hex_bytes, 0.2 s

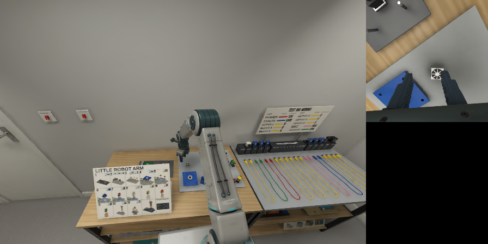R 0 748 600, 0 100 0, 44 0 90, 42. Base. Camera 858, 0 57 82, 100 0 0

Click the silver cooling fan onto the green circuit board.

6F38B089F8008058F49E3800800800
